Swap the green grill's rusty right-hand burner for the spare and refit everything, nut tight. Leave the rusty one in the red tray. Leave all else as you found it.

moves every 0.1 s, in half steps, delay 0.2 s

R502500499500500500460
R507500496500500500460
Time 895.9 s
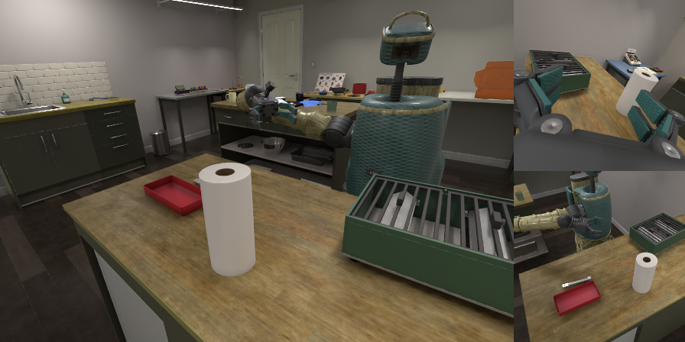C523 R515545452528518406404504472112e487559622

R514500488500500500460
R525502476503504501460
R538504463506508501461
R546504458507510503500e510412465
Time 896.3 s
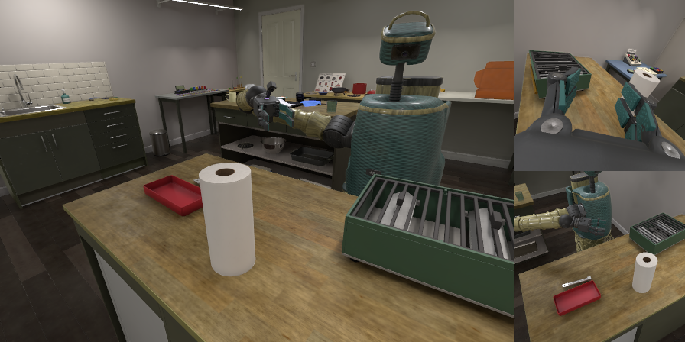C523 R519546448527519406404505474048e487555620

R545506459508512505500e515408461
R541508464509514503500e521404460
R542506463511514502500e520412454
R546506460511516502500e509432441
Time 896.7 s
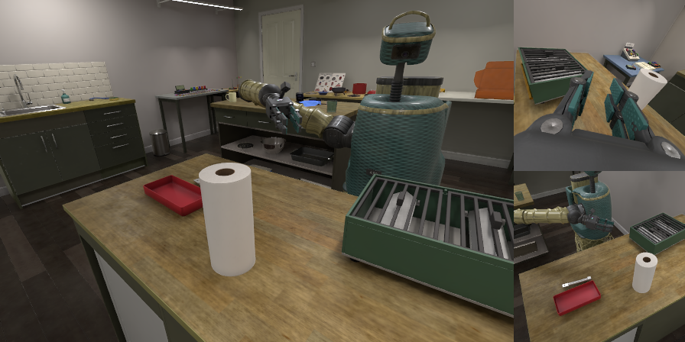C523 R527547441519525405402504482032e490535612

R546510458511518502500e496454431
R545510456513520501500e496454421
R553510449516524502500
R563512440518528502500e519416380
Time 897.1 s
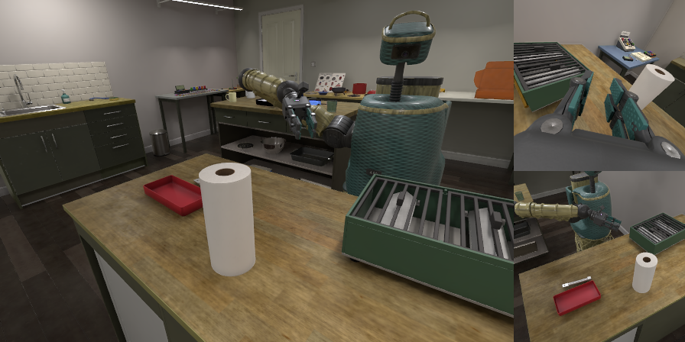C523 R537549431504535406400503497032e491523598

R568512436520530501500e522422366
R565516438521530499500e521438360
R563514442519528497500e537436363
R565514443519528497500e562424371
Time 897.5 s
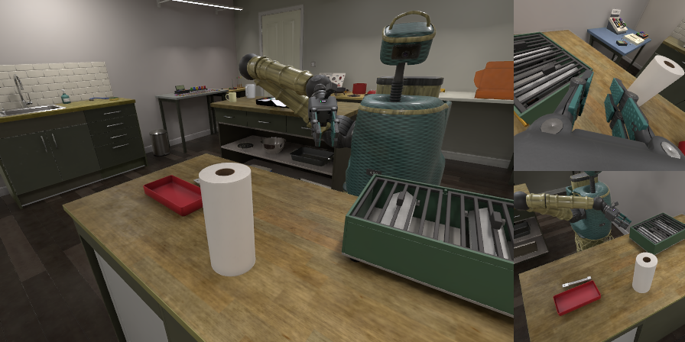C523 R549552419486547413401502517032e495507570

R568514439519528497500
R569514438518530495500
R568516436517530493500
R569516438517528493500
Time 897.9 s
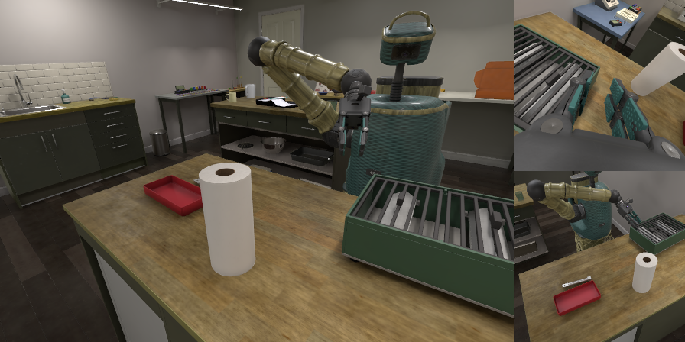C523 R565555404469561427408501540032e511491542

R566514440516522495500
R560512446511518495500
R550510455508514495500
R542508463505510497500
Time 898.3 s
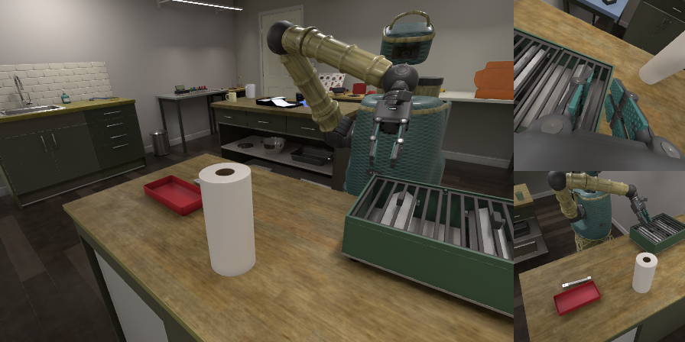C523 R577558393461569439416500554032e529483519

R529506471
R520504482
R509502492500500500500
hold
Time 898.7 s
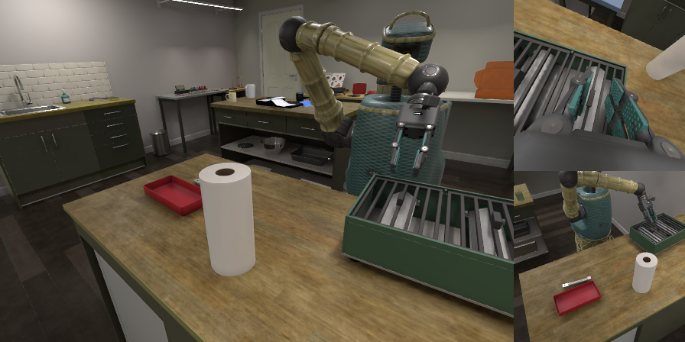C523 R584559387459571442418500557032e537483509

hold
hold
hold
hold
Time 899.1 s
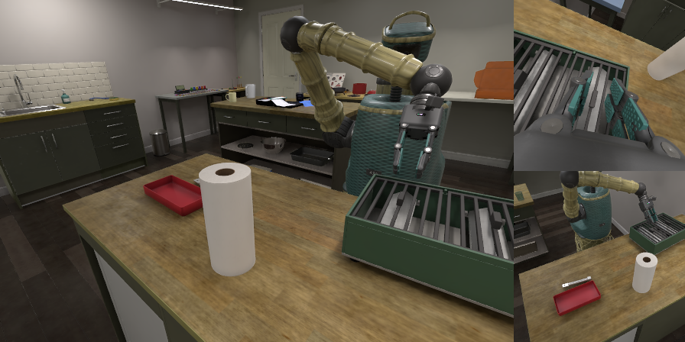C523 R584559386459571443418500558032e537483509

R498506497
R494514494
R491530489
R490544488
R495552492
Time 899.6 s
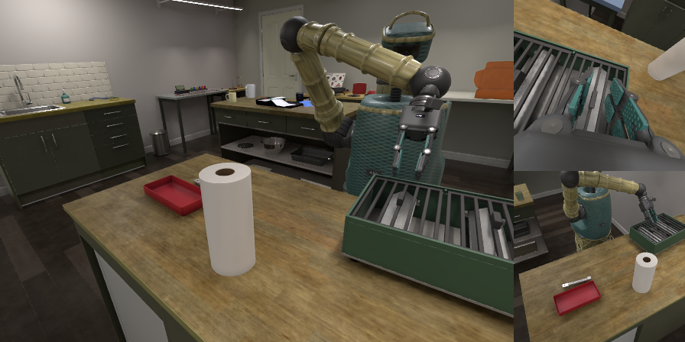C523 R583562385459571443418500558032e536484507

R498550497
R500540500
R501528502
R501520502
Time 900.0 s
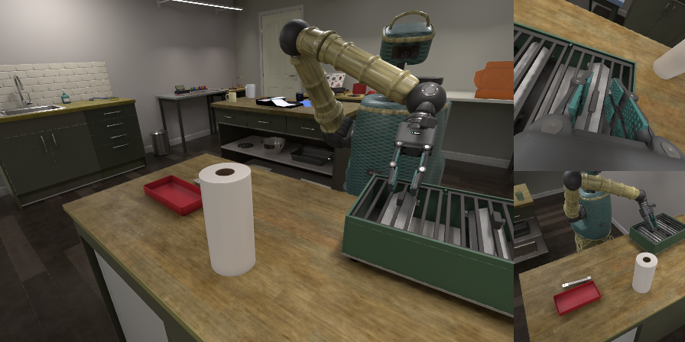C523 R582573384459571443418500558032e536487503

R500514500
R500508500
R500508500502500499500
hold
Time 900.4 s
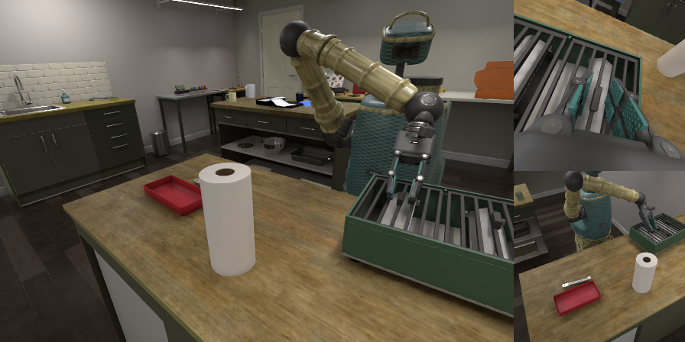C523 R582575384459571442418500558032e536487502

hold
hold
R502502499502500499490
R502498499502500499490
R502496499500500500490
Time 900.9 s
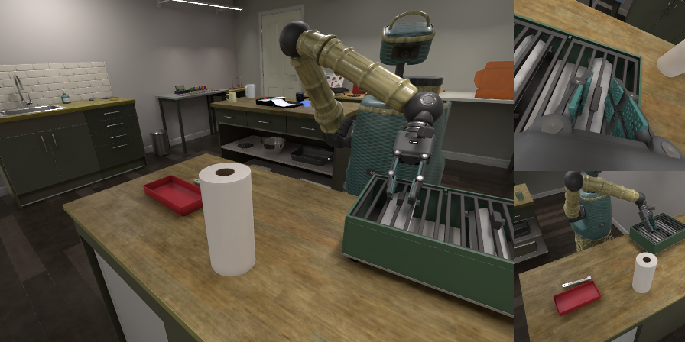C523 R582575384460571442418500558032e536487502

R500496500500500500478
hold
hold
hold
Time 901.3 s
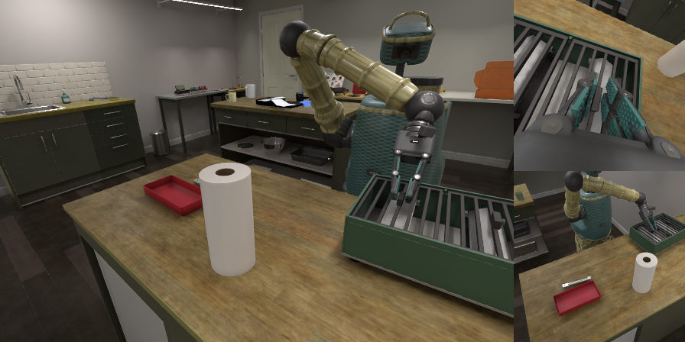C523 R582575384460571443418500557012e536487502

hold
R500490500
R500478500
R500464500
R498458504
R487454513
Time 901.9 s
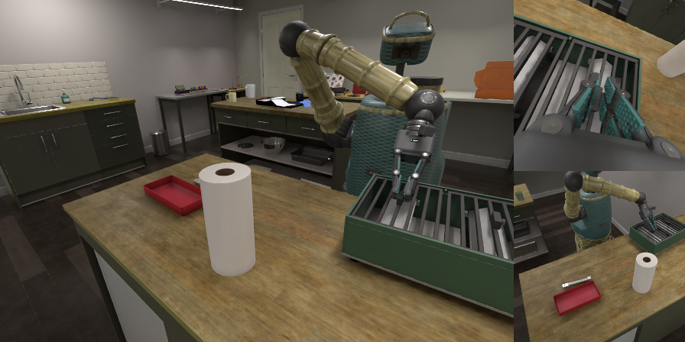C523 R582573384460572443418500558012e536487503

R472454523
R450452537
R434450545
R424454552
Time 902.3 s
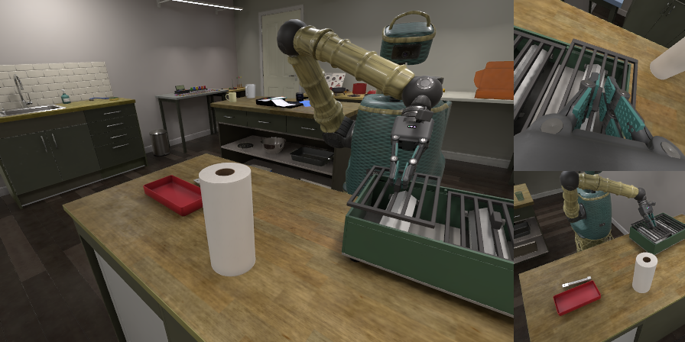C523 R576563388460572443418500557012e531485512

R421464554
R419478555
R419498558e439526575
R424526555
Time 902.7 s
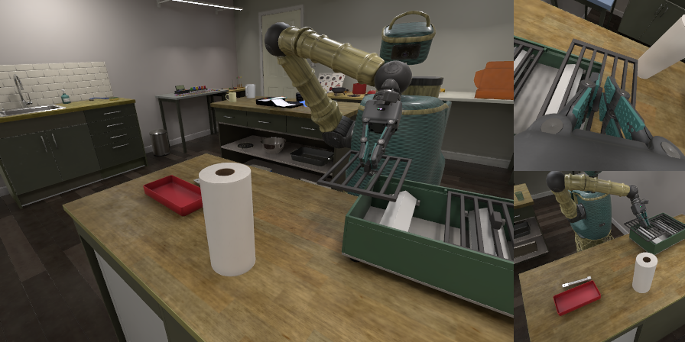C523 R559556400460572442418500557012e519487530

R431550548
R446570538
R460582531
R472592523
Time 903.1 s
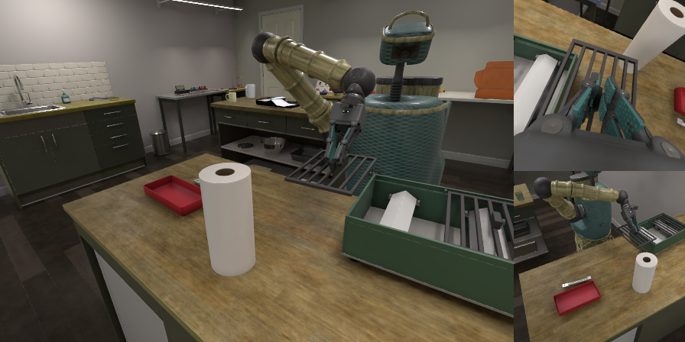C523 R545564409460571442418500557012e507494542

R482596516
R490594511
R495588508
R499572506
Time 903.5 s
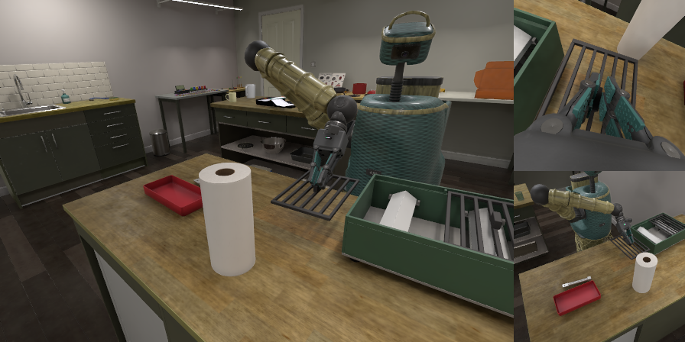C523 R539585413460571442418500557012e501501539

R501556504
R502538503
R504524502
R503516501
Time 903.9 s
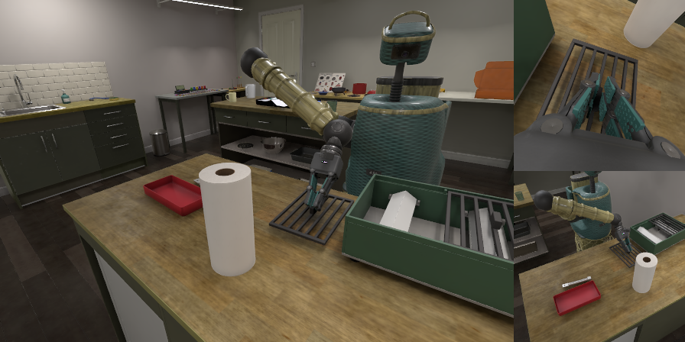C523 R538600414460571443418500558012e498506533

R501510502
R501504502
hold
hold
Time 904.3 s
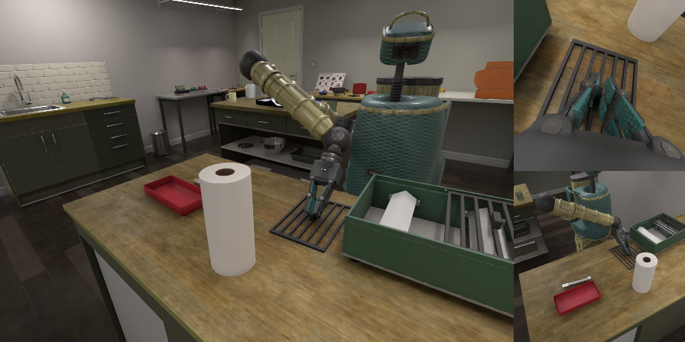C523 R538604414460571443418500558012e498507531

hold
hold
R500502500500500500512
R500500500
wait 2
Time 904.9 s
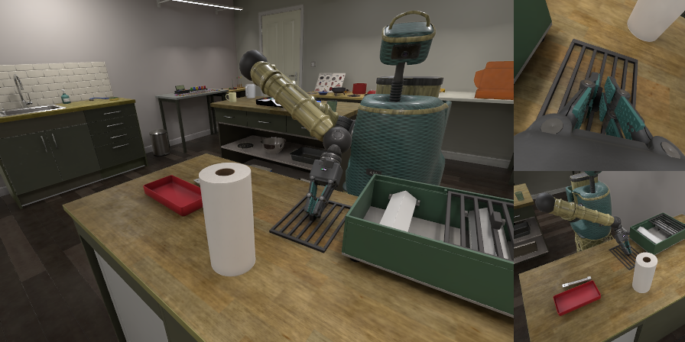C523 R538604414460571443418500558025e498507531

hold
R502488499500500500540
R502472499500500500540
R503446498500500500540
R507426496500500500517e514474529
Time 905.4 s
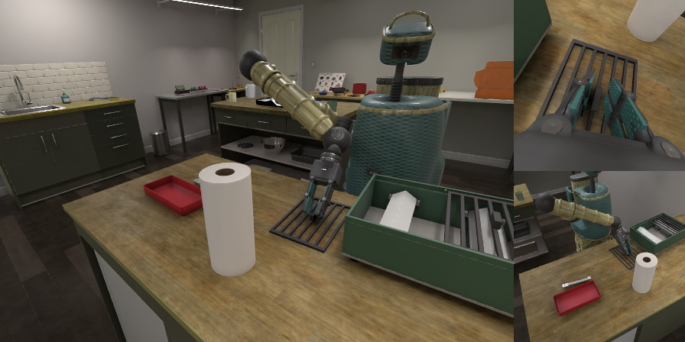C523 R538601414460571443418500558061e498506533

R517410489e524466525
R528402484502500499500e534460516
R543402474e544456498
R558412464502500499500e547458477
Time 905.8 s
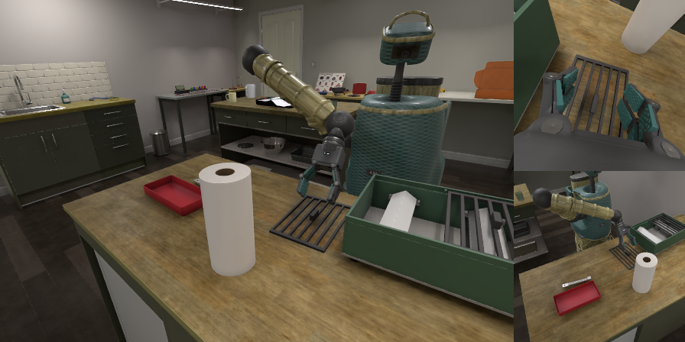C523 R541583412460572443418501558078e504499538

R570432454503500498500
R582452446503500498500
R590474444503500498500
R594494443503500498500
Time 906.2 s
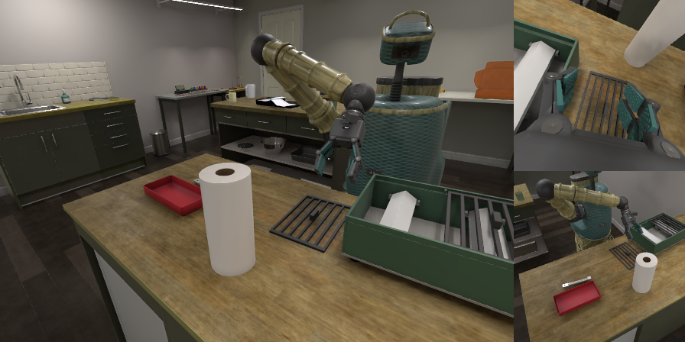C523 R553569404461573444418500558078e515490529

R593512444503500498500
R585526447
R568532458502500499500
R551534469
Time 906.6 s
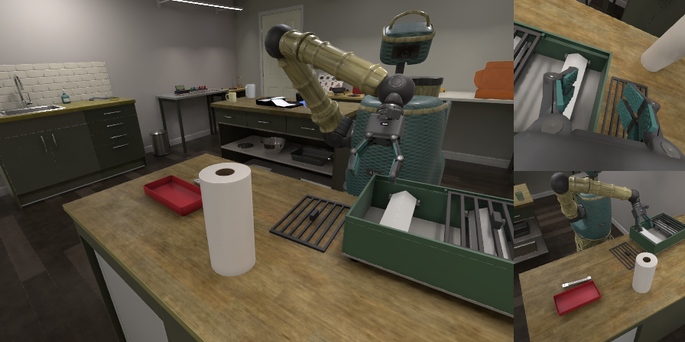C523 R573568392462575447419500558078e528487511

R533526481
R518518488499498498500
R507508496
hold
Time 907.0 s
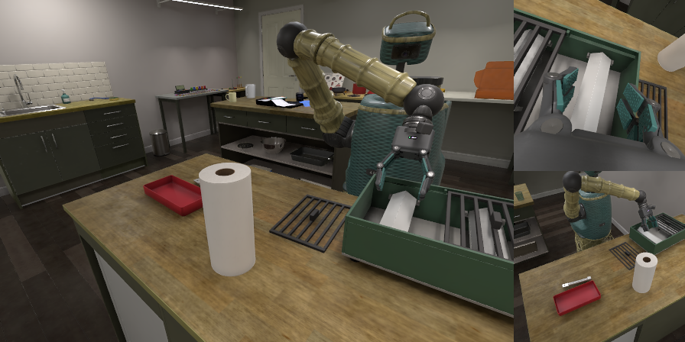C523 R583574386462576447419500558078e534488502

hold
hold
hold
R498506497
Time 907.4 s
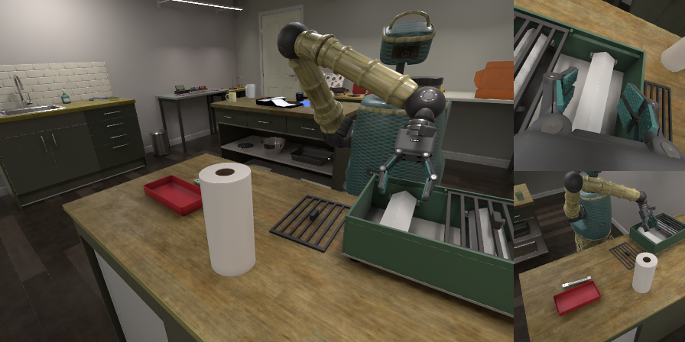C523 R583575385463576447418500558078e534488502

R496516493
R493530490
R492542488
R496544493
R498538497
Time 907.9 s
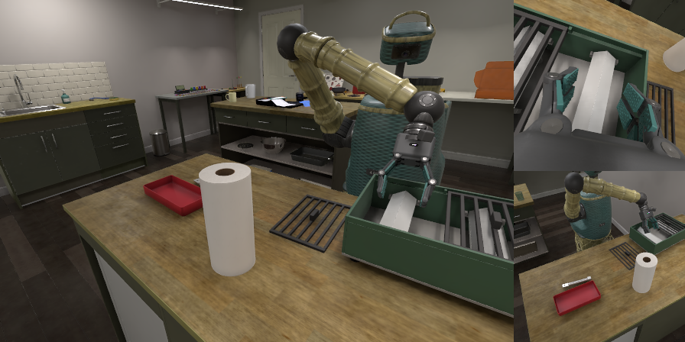C523 R582581383463576447418500558078e533491498

R500526500
R501516502
R501508502
hold
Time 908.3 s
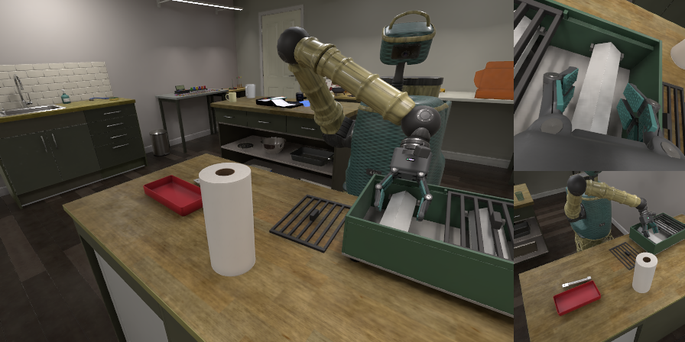C523 R581587383463576447418500558078e533492496

hold
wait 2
R500498500500500500475
hold
R500500500
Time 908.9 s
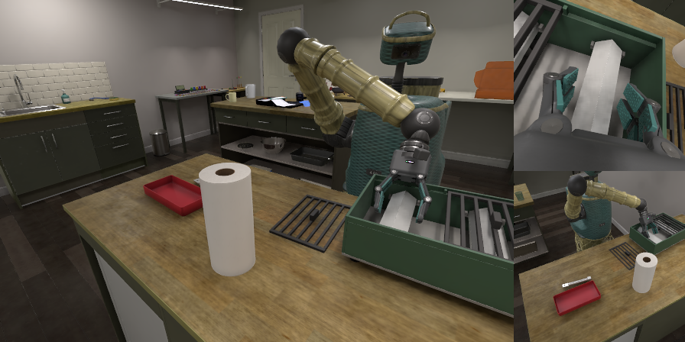C523 R581588383463576447418500558078e533492496

hold
hold
R502490499
R502474499
R500448500
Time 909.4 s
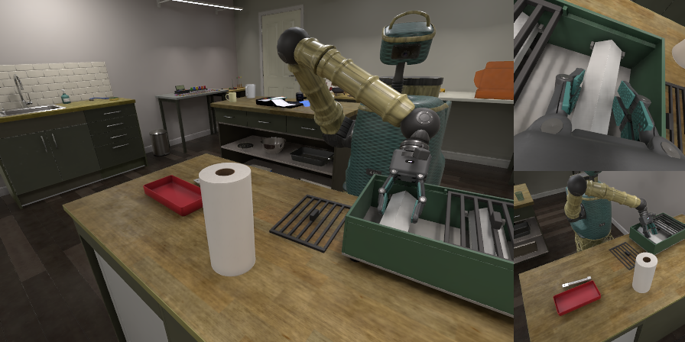C523 R581587383463576447418500558059e533492496

R498428501
R487418506
R472420516
R447442532
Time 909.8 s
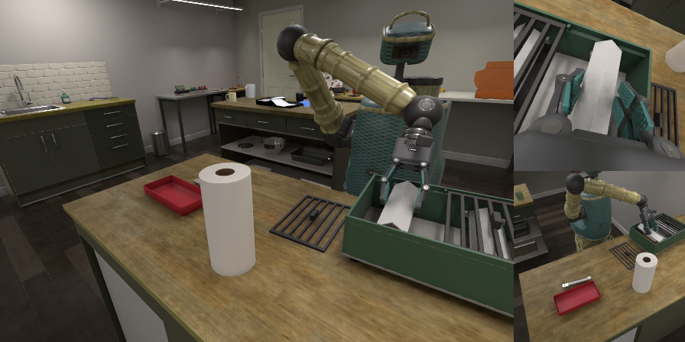C523 R581575383463576447418500558059e533489502

R423466546
R408492553e433514577
R406508557e432522575
R407522556e436526573
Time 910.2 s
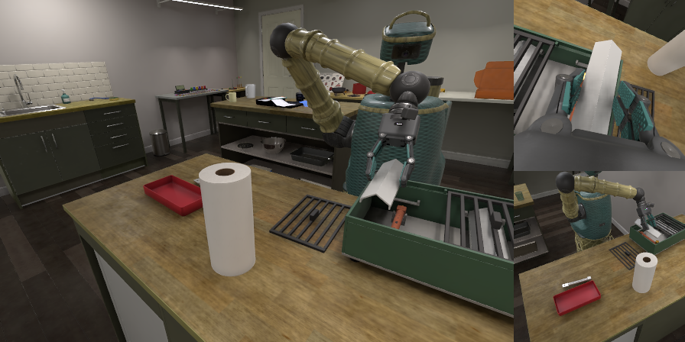C523 R568565391463576446418501557059e522489518

R409528555e440528573
R411532554e442532572
R409536555e442536572
R412538555e444540572
